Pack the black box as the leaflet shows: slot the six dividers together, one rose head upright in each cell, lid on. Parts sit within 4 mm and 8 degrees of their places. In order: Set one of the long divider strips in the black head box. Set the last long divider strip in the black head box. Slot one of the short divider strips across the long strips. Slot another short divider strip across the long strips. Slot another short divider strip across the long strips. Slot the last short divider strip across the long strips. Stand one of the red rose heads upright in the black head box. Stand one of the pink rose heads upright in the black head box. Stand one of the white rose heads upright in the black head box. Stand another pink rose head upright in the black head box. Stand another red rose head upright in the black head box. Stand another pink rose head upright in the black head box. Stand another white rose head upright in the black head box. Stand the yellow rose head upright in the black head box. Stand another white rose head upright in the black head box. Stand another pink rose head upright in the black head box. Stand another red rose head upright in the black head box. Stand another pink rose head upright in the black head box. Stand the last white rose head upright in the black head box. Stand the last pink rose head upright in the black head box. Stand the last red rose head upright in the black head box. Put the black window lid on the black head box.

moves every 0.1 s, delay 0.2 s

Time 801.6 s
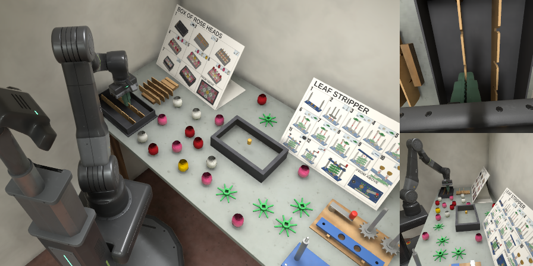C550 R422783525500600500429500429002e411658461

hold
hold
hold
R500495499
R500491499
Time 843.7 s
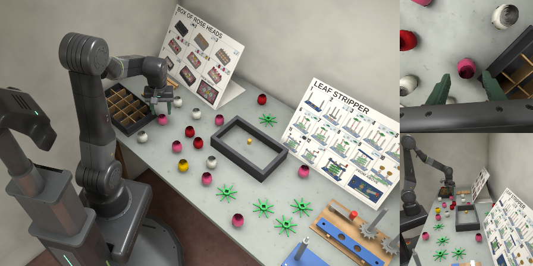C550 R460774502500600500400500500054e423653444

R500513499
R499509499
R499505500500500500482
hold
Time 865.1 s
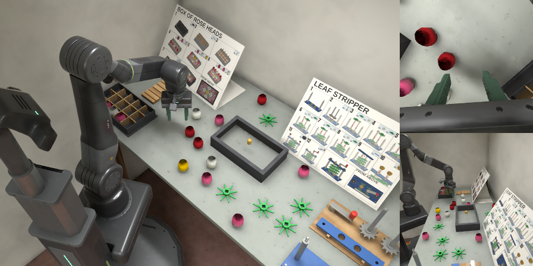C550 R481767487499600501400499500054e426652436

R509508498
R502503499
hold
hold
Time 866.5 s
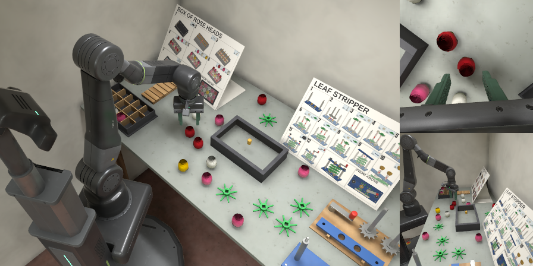C550 R489771485500600500400500500054e432653441

R499515500
R500517500
R499515500
R499512500
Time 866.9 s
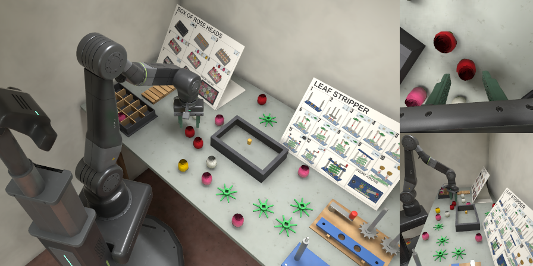C550 R489776485500600500400500500054e434654443

R499508500
R500506499500500500482
hold
hold
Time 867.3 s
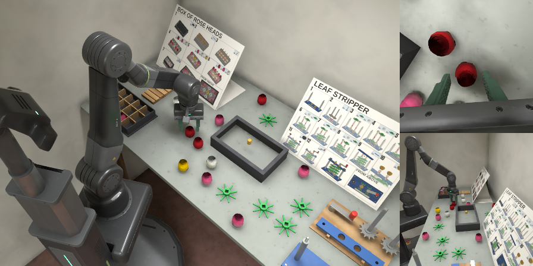C550 R489781485500600500400500500054e437656446

R499499500
hold
hold
hold
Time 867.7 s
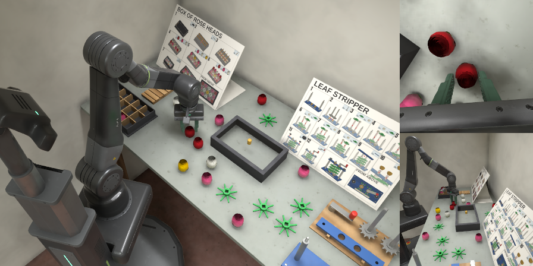C550 R489781485500600500400500500041e437656447

R499496500500500500494
R499493499
R499490499
R499486500
R496475501
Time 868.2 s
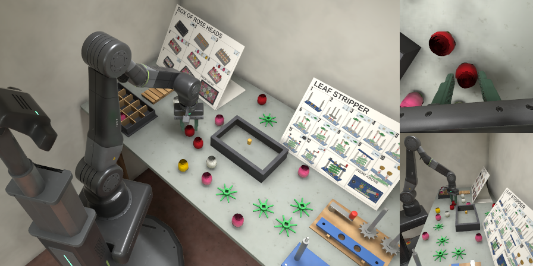C550 R489779485500600500400500500041e436656446

R490466501
R477469502
R464479504
R452490506
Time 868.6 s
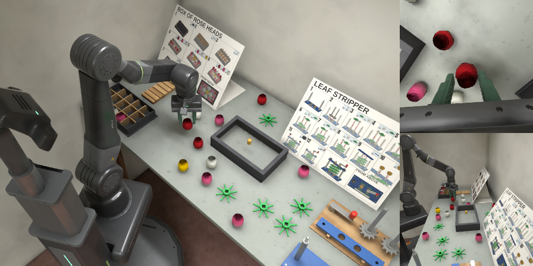C550 R486768486500600500400500500041e431653440

R444497507
R441500508
R441500508
R441500508
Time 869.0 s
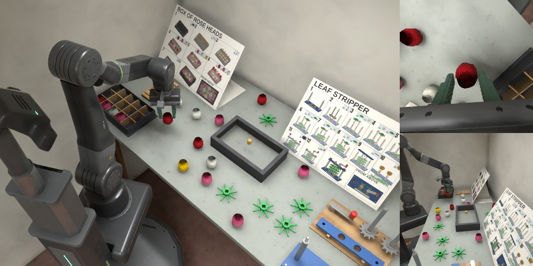C550 R465764489501600500400501500041e420650431

R442500508
R446501507
R452502506
R464504505
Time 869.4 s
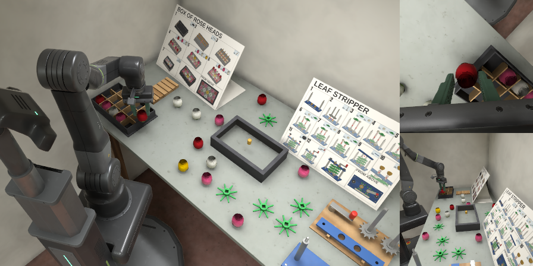C550 R440764492501600500400501500041e415650424

R478506504
R490505502
hold
hold
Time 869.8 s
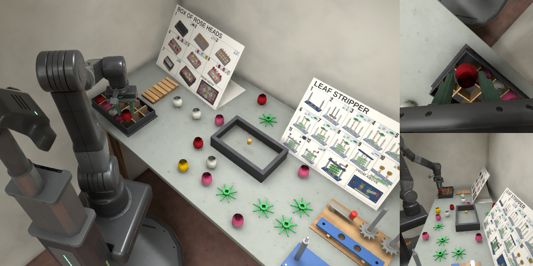C550 R426766494500600500400500500041e414650423

hold
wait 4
R500505500
R501511500
R501516500
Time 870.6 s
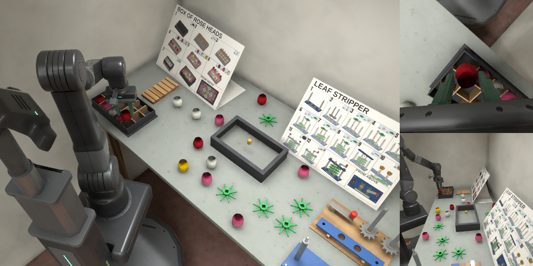C550 R426766495500600500400500500041e414650424

R500518500
R500518500
R500516500
R500512499
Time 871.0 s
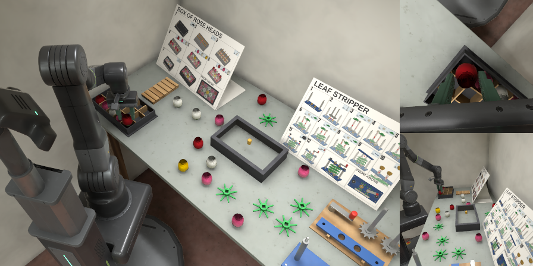C550 R426774495500600500400500500041e414650429

R500509499500500500513
hold
R500501500
hold
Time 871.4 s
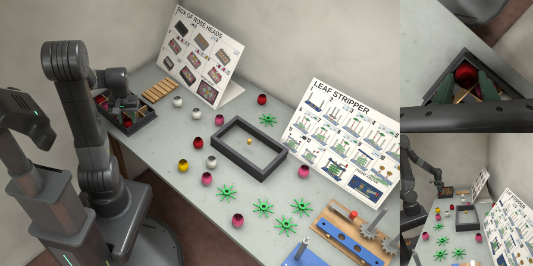C550 R426779495500600500400500500041e413651435

hold
hold
R500499500
R500493500
R501485500
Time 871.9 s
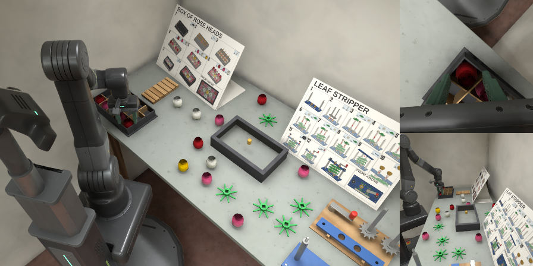C550 R426779495500600500400500500054e413651435

R507476500501500500500
R516473500
R531479502501500500500
R546489504501500500500
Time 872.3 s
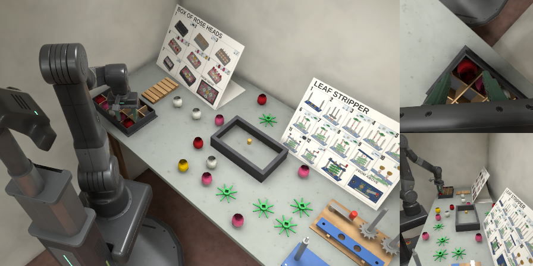C550 R427773495500600500400500500054e414650429

R555495505501500499500
R558499504501500499500
R560500504502500499500
R561500504
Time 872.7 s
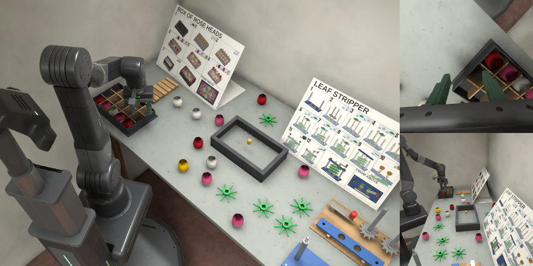C550 R445766496500600502400500500054e416650429

R560500504501500499500
R560501505501500499500
R560501505501500499500
R560501504501500499500
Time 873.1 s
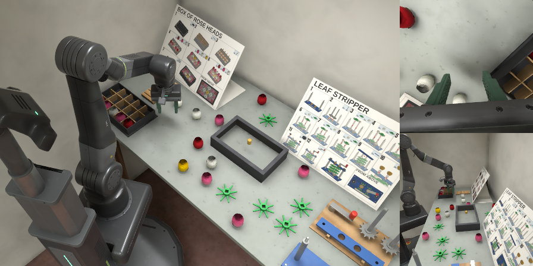C550 R471766497499600504400499500054e424652438

R560500504502500499500
R559500504
R555502504501500499500
R548505504501500499500
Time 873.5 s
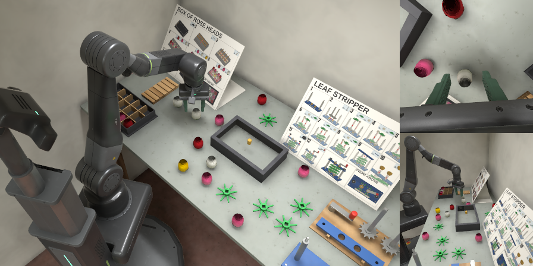C550 R497766499500600507400500500054e437656447

R533509503
R518511501501500499500
R507507500
hold
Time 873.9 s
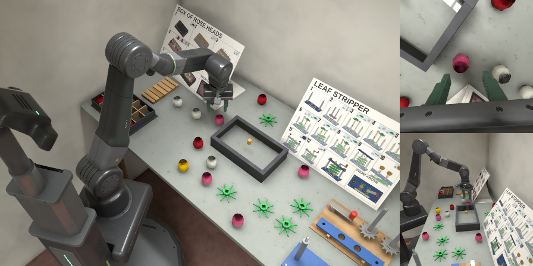C550 R518769500500600508400500500054e451662454

hold
hold
hold
hold
R498498499
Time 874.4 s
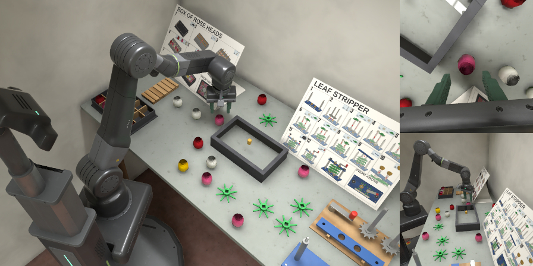C550 R520771500500600509400500500054e452663455

R497498499
hold
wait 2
R500505499
R500511499
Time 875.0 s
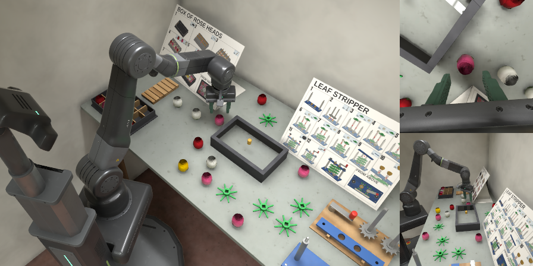C550 R519770500500600509400500500054e452663454

R500515499
R499516499
R499515499
R499513500
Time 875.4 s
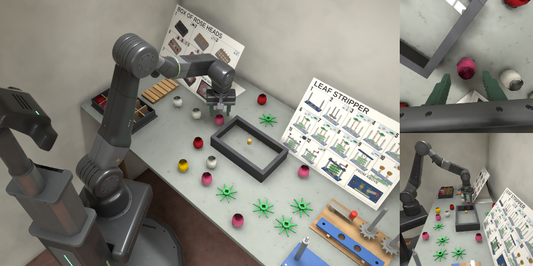C550 R520775500500600509400500500054e454664456

R499508500
R499504500500500500482
R499502499
hold
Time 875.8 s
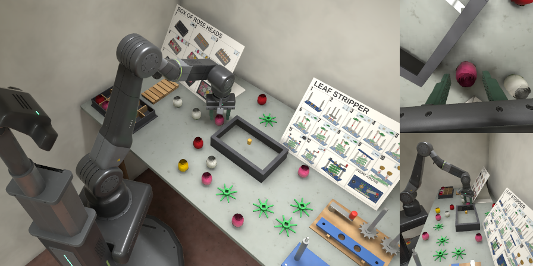C550 R520781500500600509400500500054e456666458

hold
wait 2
R499498500500500500495
R499496500
R499493499
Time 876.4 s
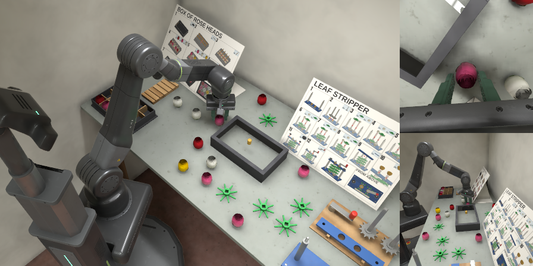C550 R520781500500600508400500500040e456666458

R499489499
R498485500
R495473501
R488464502
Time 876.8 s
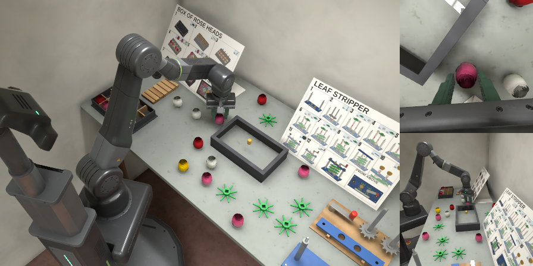C550 R520779500500600508400500500040e455665457

R473469506
R459480511
R448490515
R442497517
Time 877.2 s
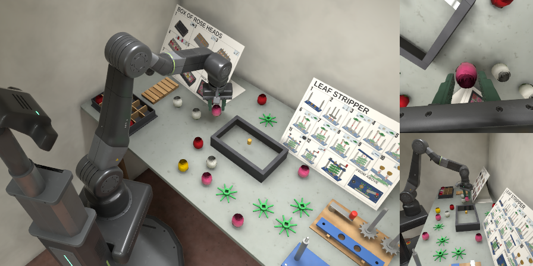C550 R514766502500600509400500500040e447661453

R439499518
R438499518
R439499517
R439500517
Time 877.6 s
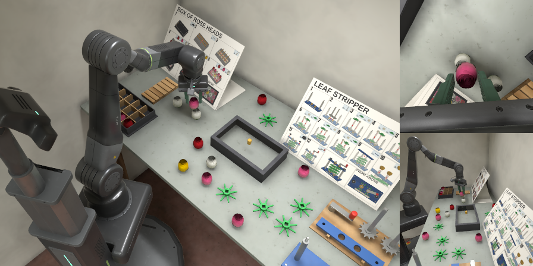C550 R490764510501600508400501500040e434656450

R439500518501500501500
R439500518
R439499517
R439500518
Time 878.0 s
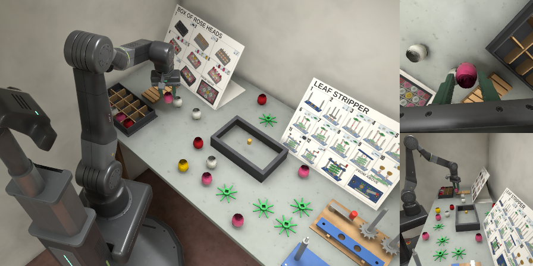C550 R464764518501600508400501500040e424654447

R439500518
R439500518
R439499518
R440499518
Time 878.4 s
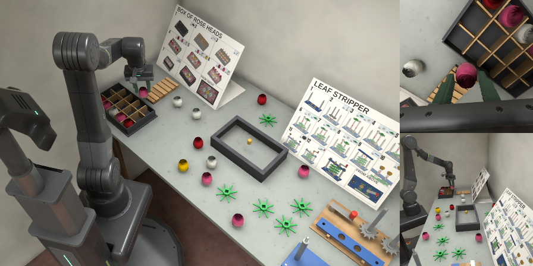C550 R438764526501600508400501500040e416653447

R443500517
R448501516
R461504512
R476506507
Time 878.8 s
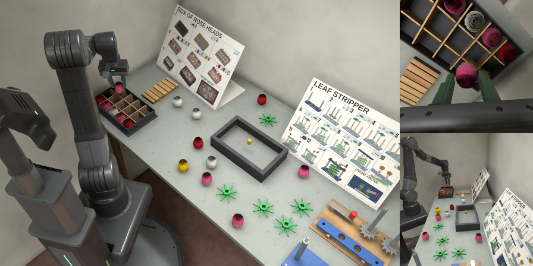C550 R412764534501600509400501500040e408655451

R489505503
R497501501
hold
hold
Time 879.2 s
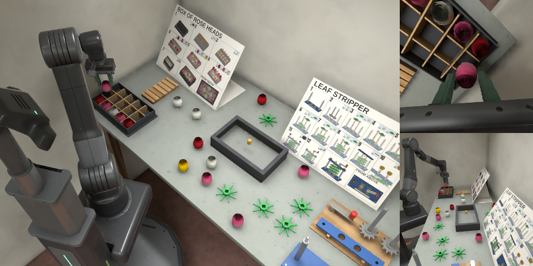C550 R400766537500600509400500500040e404657456

hold
hold
R501499499
R502500499
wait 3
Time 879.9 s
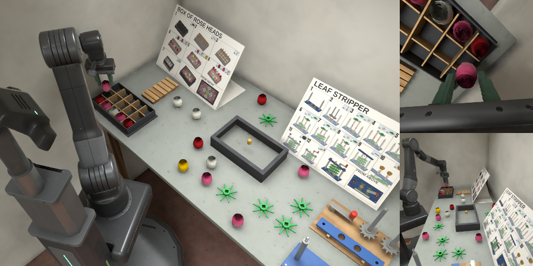C550 R400766538500600509400500500040e404657456

R500504500
R500509500
R500514500
R501517499
R501518499
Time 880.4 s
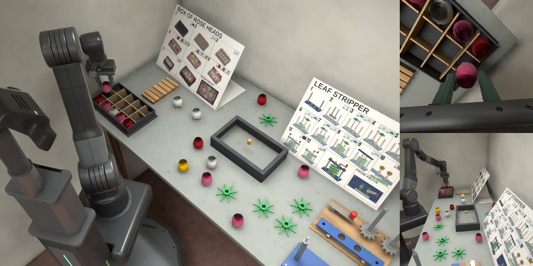C550 R400768538500600509400500500040e404657457

R501516499
R500512499
R500508499500500500514
R500504499
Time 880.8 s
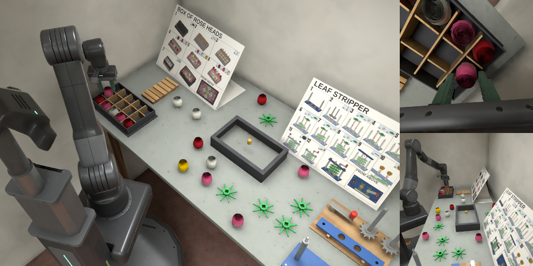C550 R400776538500600509400500500040e403659461

hold
hold
hold
hold
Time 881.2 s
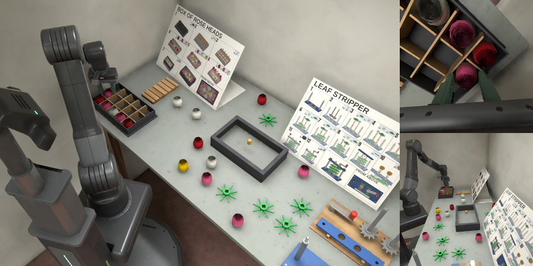C550 R400778538500600508400500500041e402660463

R501498499
R501493499
R501486499
R506477498
R515473497499500500500
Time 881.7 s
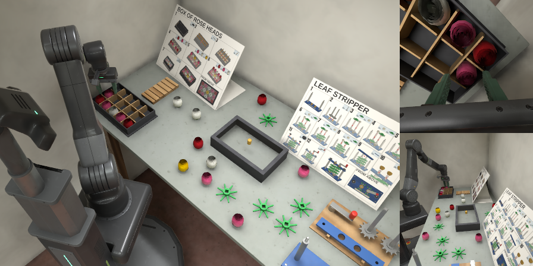C550 R400778538500600508400500500054e402659462

R530478496
R543487495499500500500
R552495494498500500500
R555498493
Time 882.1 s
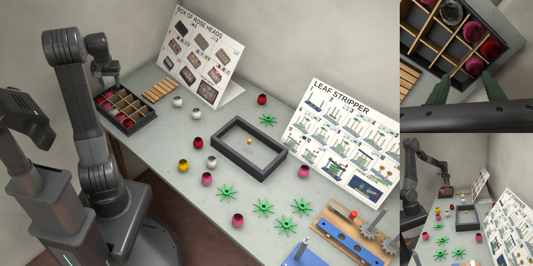C550 R407768537500600508400500500054e406657456

R557499493498500500500
R557499493
R557500493498500499500
R557500493
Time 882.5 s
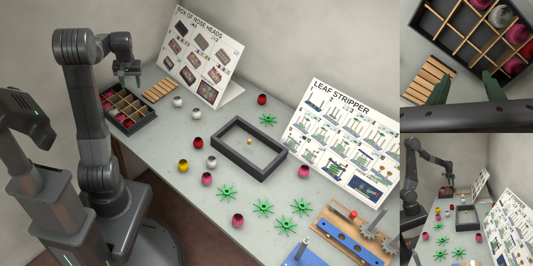C550 R427766534499600506400499500054e414656456

R557500493498500499500
R556500493
R551502494499500499500
R545504495499500499500
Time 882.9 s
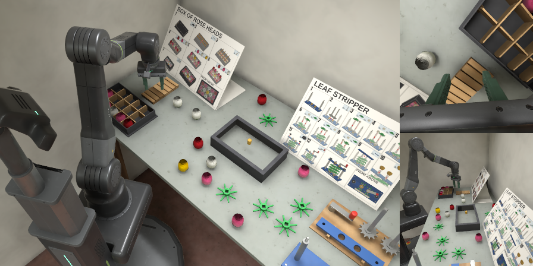C550 R455766531499600502400499500054e423658459

R531508496499500499500
R517511497
R506507499499500499500
hold
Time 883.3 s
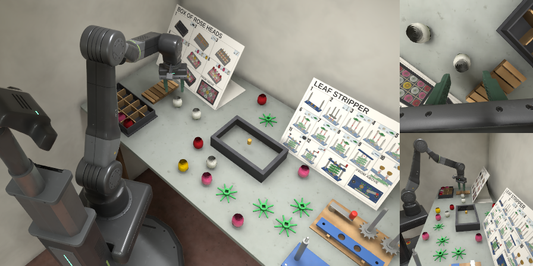C550 R474769529499600501400499500054e431660463

hold
hold
hold
hold
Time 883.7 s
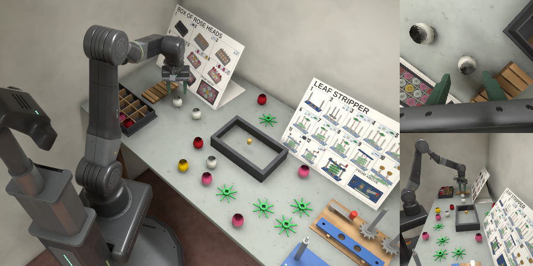C550 R476770528500600500400500500054e432661464

R499499499
hold
R499499499
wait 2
R499505497
R499511496
R499515497
R499516499
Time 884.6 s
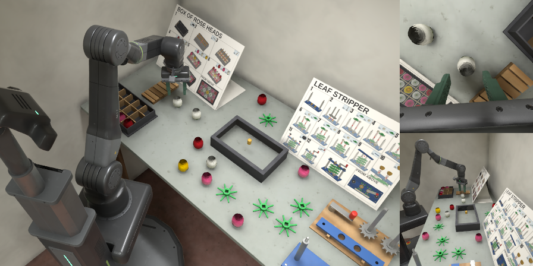C550 R476772528500600500400500500054e432661464

R499515500
R499513499
R500508499
R500504499500500500482
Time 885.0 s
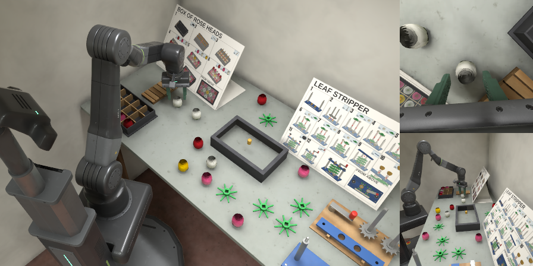C550 R475779528500600500400500500054e434663467

R500502499
hold
hold
hold
